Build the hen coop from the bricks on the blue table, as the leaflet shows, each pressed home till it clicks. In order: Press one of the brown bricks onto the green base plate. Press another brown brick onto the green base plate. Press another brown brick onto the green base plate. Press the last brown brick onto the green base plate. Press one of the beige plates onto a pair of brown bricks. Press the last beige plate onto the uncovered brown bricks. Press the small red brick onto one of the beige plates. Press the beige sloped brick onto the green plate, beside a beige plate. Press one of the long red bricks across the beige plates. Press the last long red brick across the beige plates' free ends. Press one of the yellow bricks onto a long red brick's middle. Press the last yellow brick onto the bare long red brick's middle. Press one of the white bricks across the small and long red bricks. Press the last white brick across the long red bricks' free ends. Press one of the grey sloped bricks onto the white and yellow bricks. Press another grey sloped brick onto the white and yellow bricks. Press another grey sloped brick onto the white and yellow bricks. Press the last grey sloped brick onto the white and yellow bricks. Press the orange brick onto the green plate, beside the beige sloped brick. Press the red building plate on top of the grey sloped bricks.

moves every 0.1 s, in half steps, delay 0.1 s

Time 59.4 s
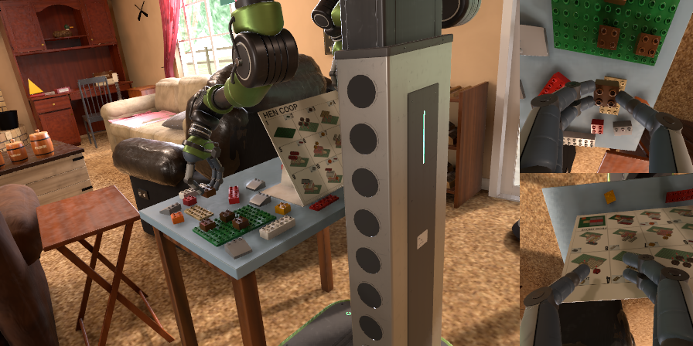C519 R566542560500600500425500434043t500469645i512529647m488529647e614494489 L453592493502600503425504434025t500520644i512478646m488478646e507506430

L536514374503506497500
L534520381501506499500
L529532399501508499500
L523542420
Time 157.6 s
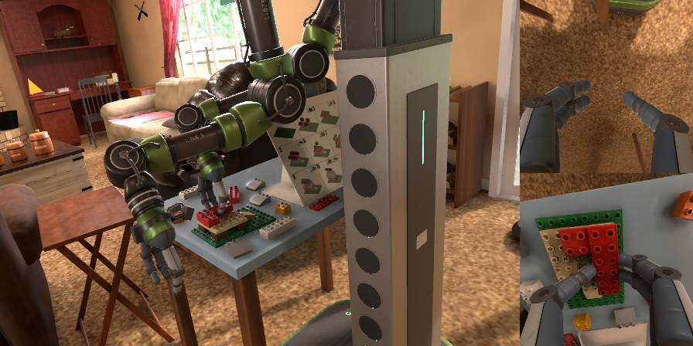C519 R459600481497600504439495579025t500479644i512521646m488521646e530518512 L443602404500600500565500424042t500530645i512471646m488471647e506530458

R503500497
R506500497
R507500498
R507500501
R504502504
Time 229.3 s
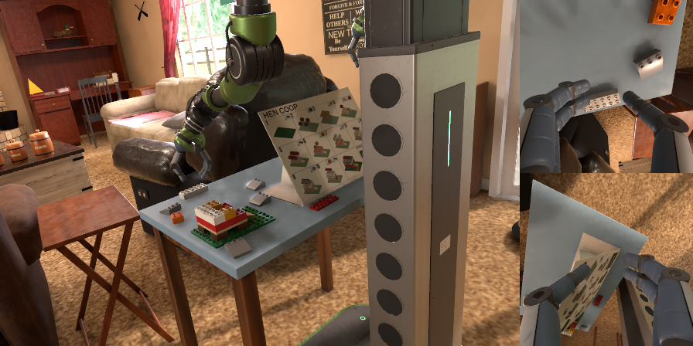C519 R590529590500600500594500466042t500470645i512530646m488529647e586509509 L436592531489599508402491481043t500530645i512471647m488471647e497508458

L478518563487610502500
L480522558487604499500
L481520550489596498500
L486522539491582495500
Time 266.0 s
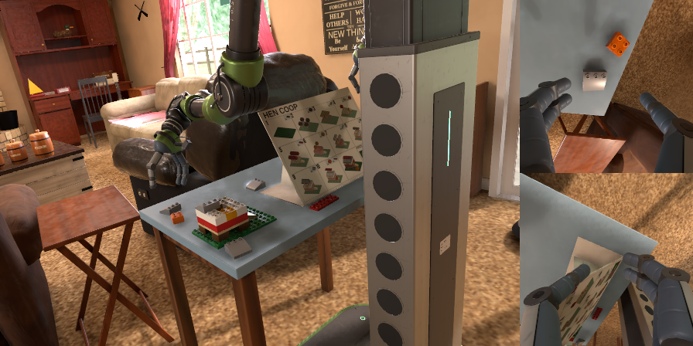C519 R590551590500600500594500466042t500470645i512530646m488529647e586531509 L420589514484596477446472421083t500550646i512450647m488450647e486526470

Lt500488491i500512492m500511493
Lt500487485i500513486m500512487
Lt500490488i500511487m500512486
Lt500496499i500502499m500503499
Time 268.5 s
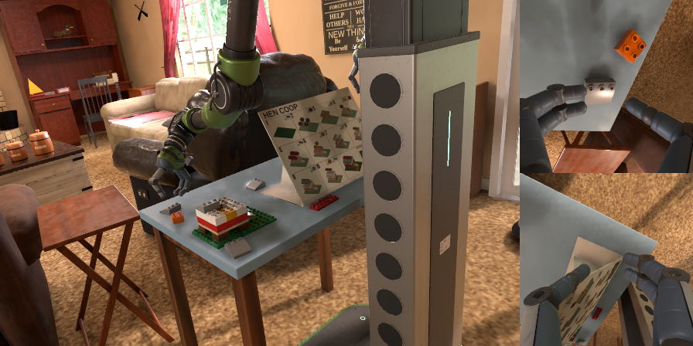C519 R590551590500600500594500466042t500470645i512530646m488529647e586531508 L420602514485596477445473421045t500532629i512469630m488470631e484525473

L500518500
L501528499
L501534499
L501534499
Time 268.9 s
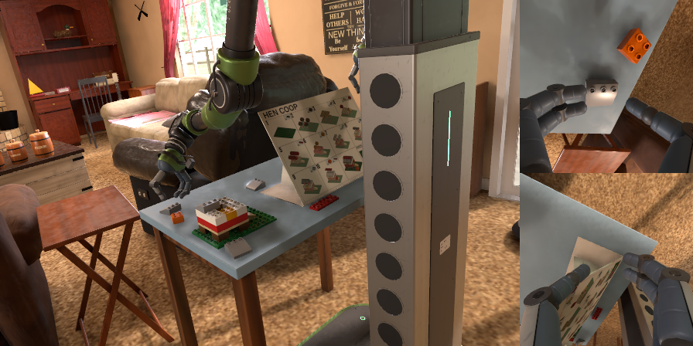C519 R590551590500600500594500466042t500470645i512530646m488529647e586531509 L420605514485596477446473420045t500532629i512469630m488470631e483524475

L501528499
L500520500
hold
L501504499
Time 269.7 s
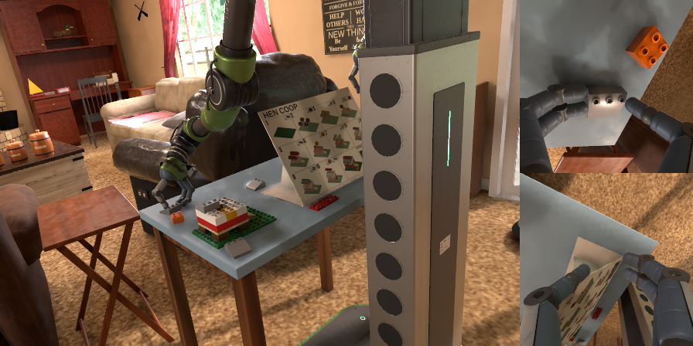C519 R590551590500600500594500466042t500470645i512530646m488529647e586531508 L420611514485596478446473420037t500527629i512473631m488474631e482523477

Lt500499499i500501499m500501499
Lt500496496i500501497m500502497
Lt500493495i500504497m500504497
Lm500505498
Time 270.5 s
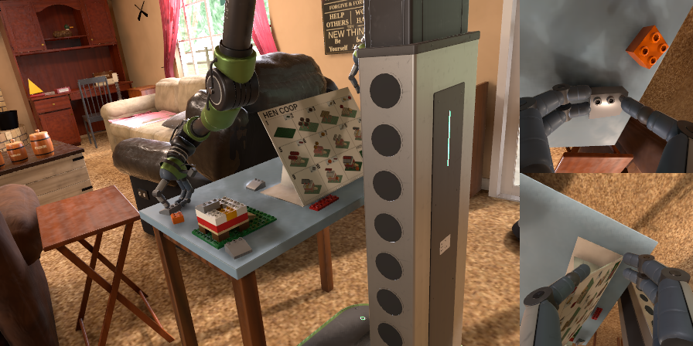C519 R590551590500600500594500466042t500470645i512530646m488529647e586531509 L420611514485596478446473420034t500526629i512475630m488475630e482523477

R510512501510492498500 L500496497
R521528503520482493500 L500490497
R536550508532468489500 L500478497
R546564509540454482500 L501464499
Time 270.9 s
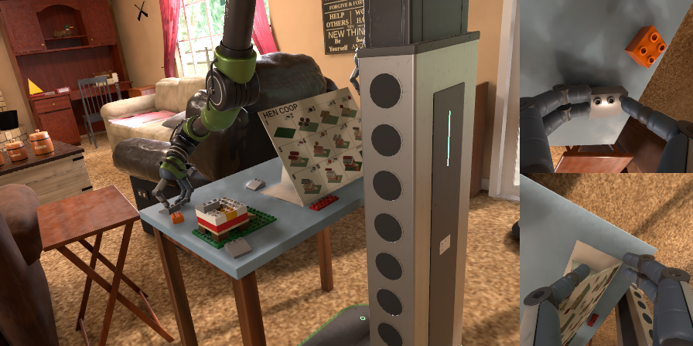C519 R593556591503600509597500475042t500470645i512530646m488529647e584530505 L420609514485596478446473420034t500526629i512475630m488475630e482523476

R550572510541438475500 L503452497500504500500
R549570509540428468500 L505442494500508500500
R544564508533418460500 L516436485500512500500
R540556504526410453500 L530432476500514500500
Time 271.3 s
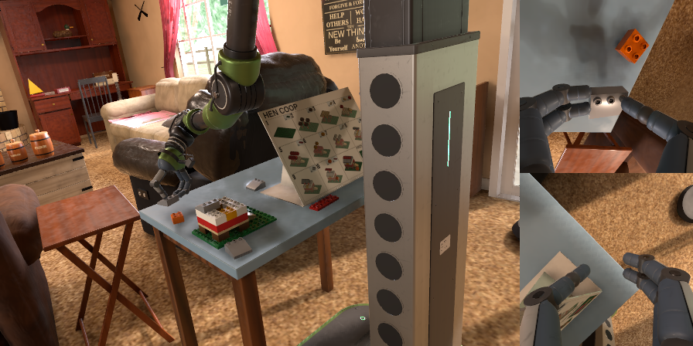C519 R602568594510593535598485513042t500470645i512530646m488529647e581529499 L421600514484596478443473422034t500526629i512475630m488475630e486526471

R534546504516406447500 L546434464500516500500
R528538501509404443500 L559438453500518500500
R524528500501406442500 L571446446500518500500
R520520499494408441500 L579452440500518500500
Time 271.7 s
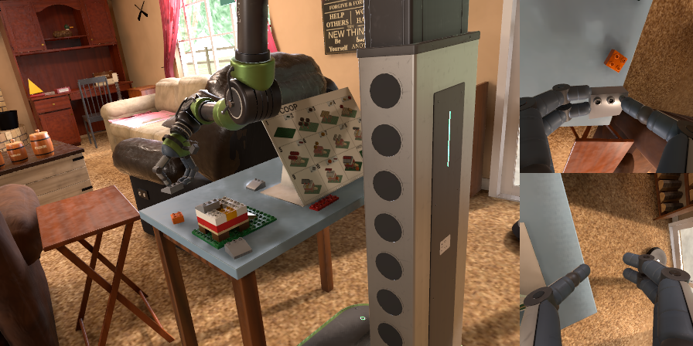C519 R608575595515586549566454559042t500470645i512530646m488529647e581529498 L430589507482596481436473428034t500526629i512475630m488475630e496530457

R515510498489408438500 L589460435500518500500
R513504498484410437500 L594466429500518500500
R508496497479410437500 L600474426499516499500
R505490494476412437500 L601480424499514499500
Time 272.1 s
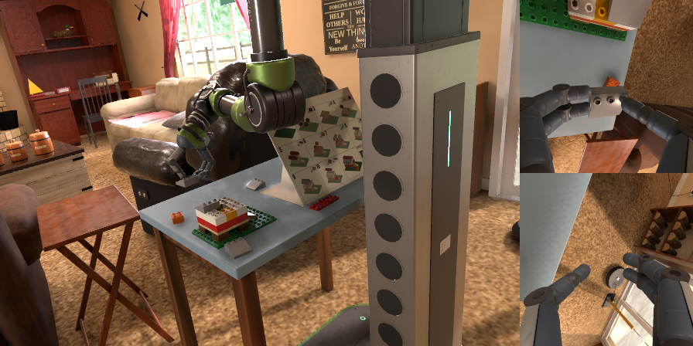C519 R610577595519584552506447584042t500470645i512530646m488529647e584529497 L445583495479596483428473435034t500526629i512475630m488475630e507531438

R503482494470412441500 L601488427499512499500
R498476493467414441500 L597498432499510499500
R494470492460414442500 L583514441
R487464488458414445500 L567530453497500500500
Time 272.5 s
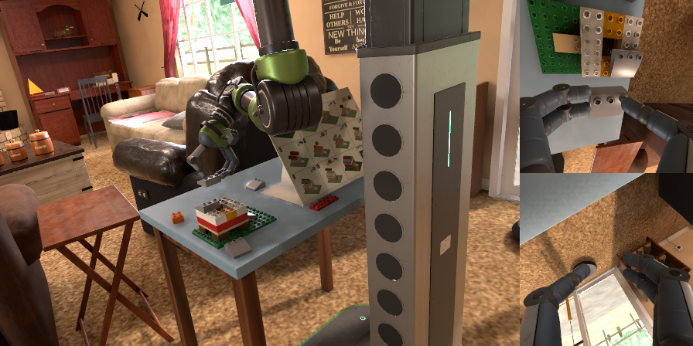C519 R610573594523586546446472579042t500470645i512530646m488529647e588529496 L462582483478596483424473440034t500526629i512475630m488475630e510528420

R482460484452416449500 L541544470
R476456481451416453500 L521548486499498499500
R469454475447416457500 L506534497
R462452468443416462500 L500518500
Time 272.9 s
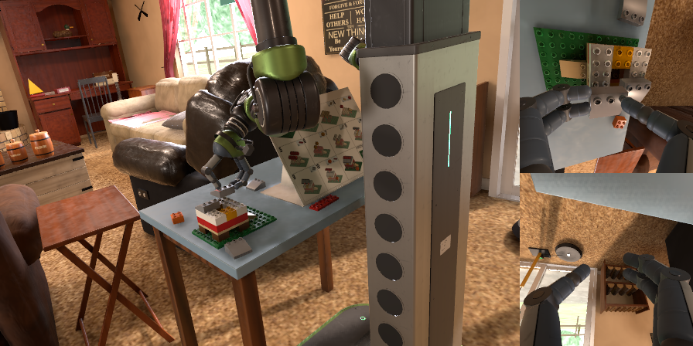C519 R606566590528590533410512543042t500470645i512530646m488529647e592529496 L467589480478596482425472440034t500526629i512475630m488475630e509527417

R453454457440416467500
R442460448439416475500
R432472433441418484500
R424488420443420494500 L501498499
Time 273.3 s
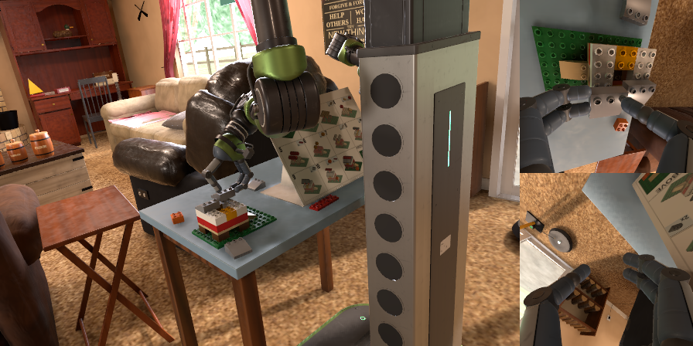C519 R596559582531594515407533487042t500470645i512530646m488529647e598528494 L467590480479596482425473440034t500526629i512475630m488475630e509527417

R422516408452428508500
R423542400463438520500
R433568396475452534500
R443582399485464540500
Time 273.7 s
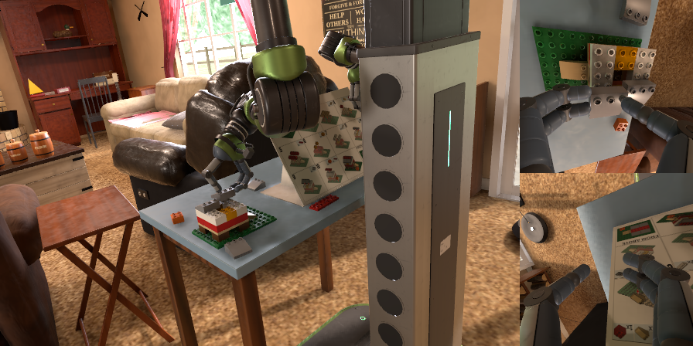C519 R583564565521598503419519445042t500470645i512530646m488529647e611524488 L467590480479596482425473440034t500526629i512475630m488475630e509527417

R461578416492478539500
R473562438496486531500
R485538462
R492518482498498511500
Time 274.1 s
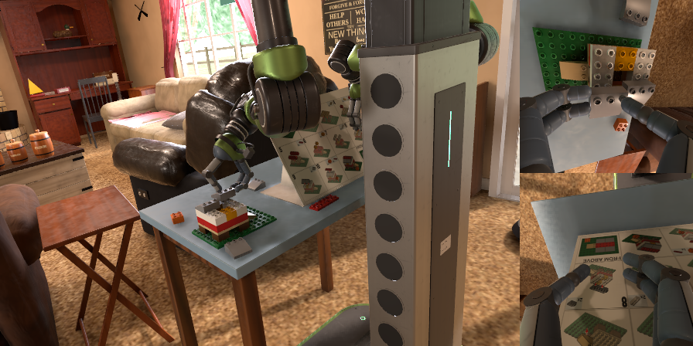C519 R577575553503600500424502436042t500470645i512530646m488529647e623517482 L468590480479596482425473440034t500526629i512475630m488475630e509527417

hold
hold
hold
L498502493
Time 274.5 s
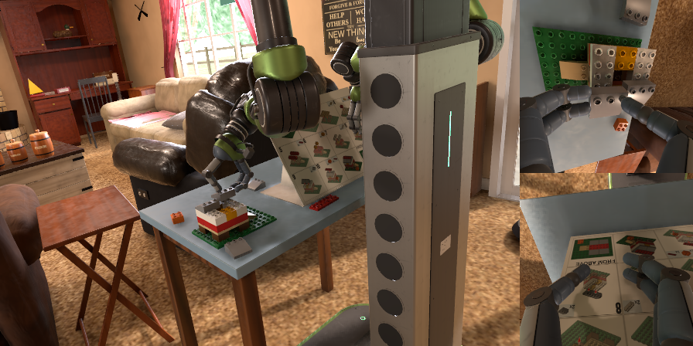C519 R576576553500600500424500436042t500470645i512530646m488529647e624517481 L467590480479596482425473440034t500526629i512475630m488475630e509527417

L497506489
L497508489
L497510494501502501500
L499508499
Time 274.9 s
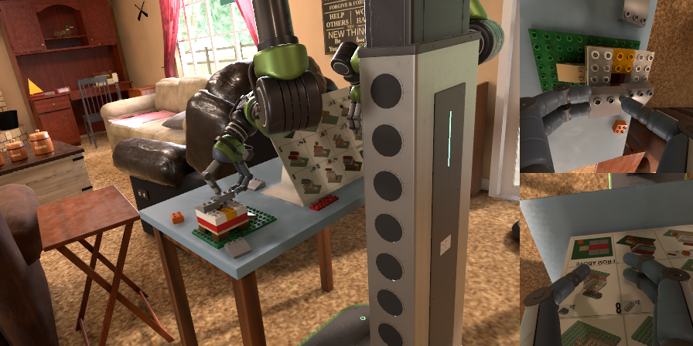C519 R576576553500600500424500436042t500470645i512530646m488529647e624517481 L467591478479596483425473440034t500526629i512475630m488475630e510526416

L500508500
hold
L501504501
R500500500
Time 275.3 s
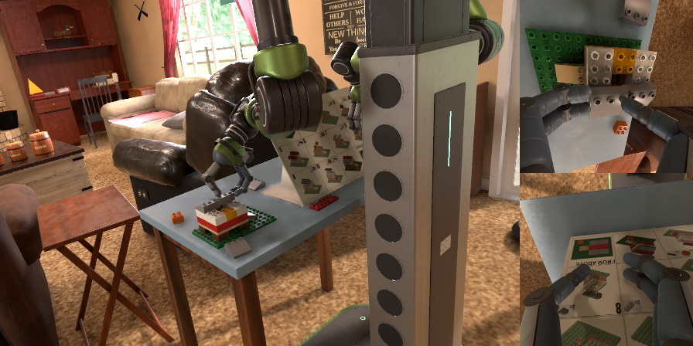C519 R576576553500600500423500436042t500470645i512530646m488529647e624517481 L467592478478596483425473440034t500526629i512475630m488475630e510526416

L499500501
L497500500
L496500499
L497500497
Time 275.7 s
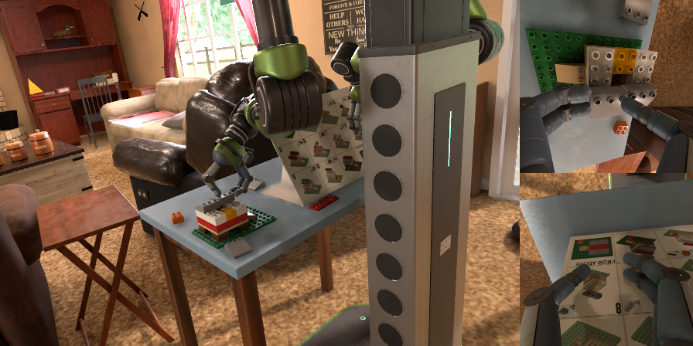C519 R576576553500600500423500436042t500470645i512530646m488529647e624517481 L467592478478596483425473440034t500526629i512475630m488475630e510526416

R500500500 L501500496
hold
L504502498
L503504500
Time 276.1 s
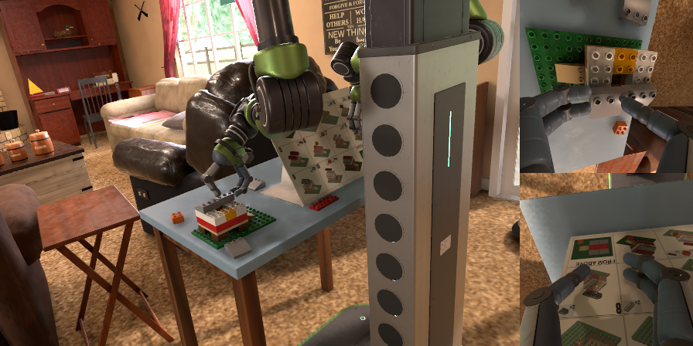C519 R576576553500600500423500436042t500470645i512530646m488529647e624517481 L467592478478596483425473440034t500526629i512475630m488475630e510526415

L501506501
L500508500
L500510500
hold
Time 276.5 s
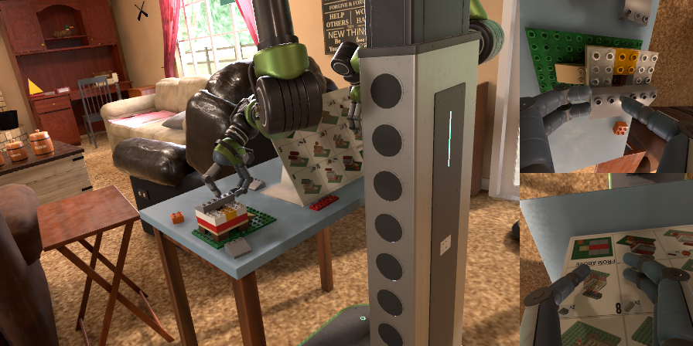C519 R576576553500600500423500436042t500470645i512530646m488529647e624517481 L467593478478596483425472440034t500527629i512475630m488475630e510526416

hold
L500508500499500499500
hold
hold
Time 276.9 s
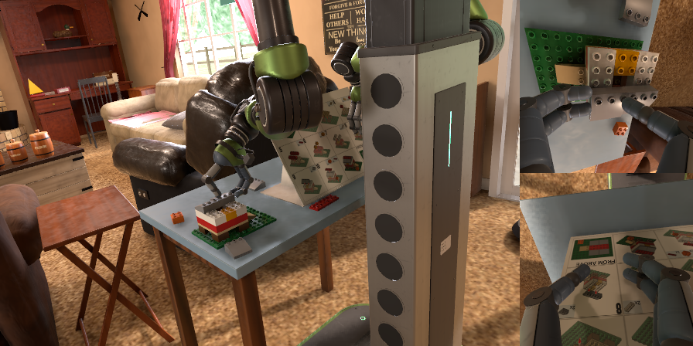C519 R577576553500600500424500436042t500470645i512530646m488529647e624517481 L467593478478596483425472440034t500527629i512476630m488476629e510526416

L500502500
L500500500t500493497i500503499m500504499
Lt500498499i500501500m500501500
Lt500501500i500499500m500499500
Lt500502500i500498500m500498500
Lt500503500i500497500m500497500
L499500499m500498500
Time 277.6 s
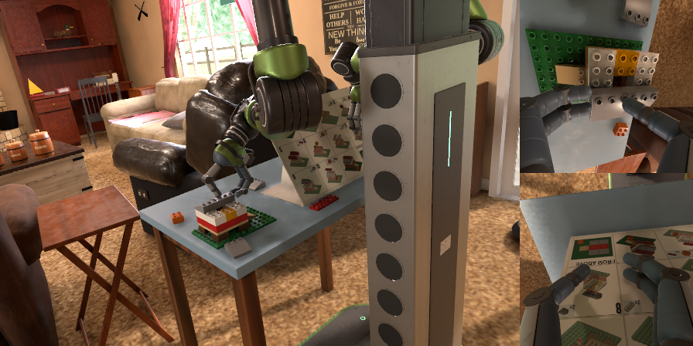C519 R576576553500600500423500436042t500470645i512530646m488529647e624517481 L467593478478596483425472440037t500528629i512474630m488474630e510526416

L499496499
L500482497
L500470500503500500500i500499500m500499500
L493472505507500493500m500498501
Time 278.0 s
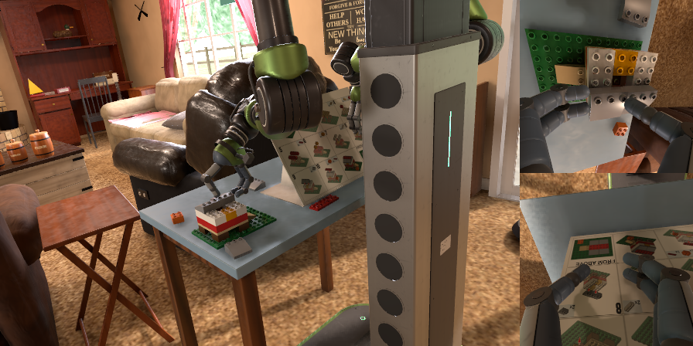C519 R576576553500600500423500436042t500470645i512530646m488529647e624517481 L467591478479596483425472440040t500530629i512473630m488473630e510526415

L485484511513500485500t500500501i500499501
L479498514517498478500
L478504515519498476500
L478504518519498476500
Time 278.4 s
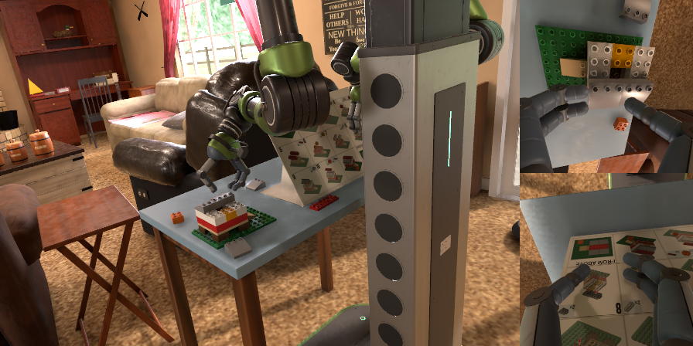C519 R576576553500600500423500436042t500470645i512530646m488529647e624517481 L465589480488599490423484438042t500530630i512471631m488471631e515526416

L480504517517500478500
L486504512513500485500
hold
hold
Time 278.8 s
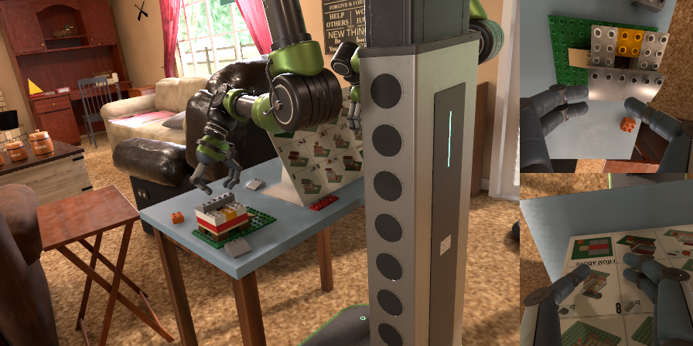C519 R576576553500600500423500436042t500470645i512530646m488529647e624517481 L462590482500600499422499437042t500530630i512471631m488471631e518526419

Lt500496500i500504500m500504500
L500500500500500500500t500495500i500505500m500505500
Lt500495500i500505500m500505500
Lt500495500i500505500m500505500
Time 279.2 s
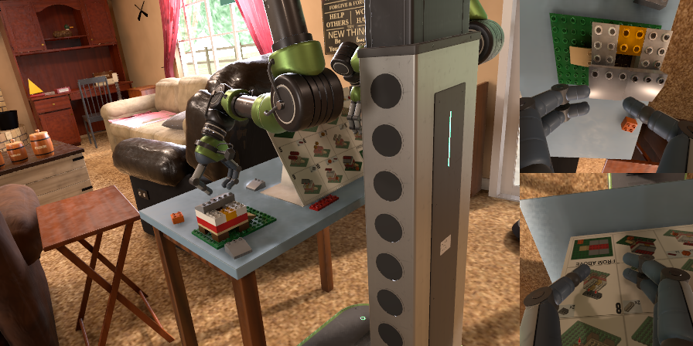C519 R576576553500600500423500436042t500470645i512530646m488529647e624517481 L462590483500600500422500437034t500526630i512475631m488475631e518526419

Lt500495500i500505500m500505500
Lt500495500i500505500m500505500
Lt500495500i500505500m500505500
Lt500495500i500505500m500505500
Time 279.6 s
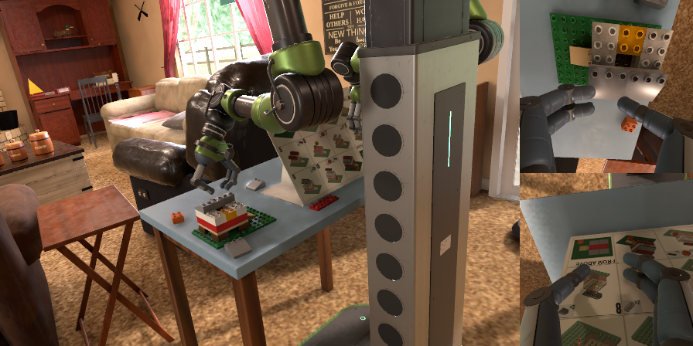C519 R576576553500600500423500436042t500470645i512530646m488529647e624517481 L462590483500600500422500437023t500520630i512481631m488480631e518526419

Lt500495500i500505500m500505500
Lt500495500i500505500m500505500
Lt500495500i500505500m500505500
Lt500495500i500505500m500505500
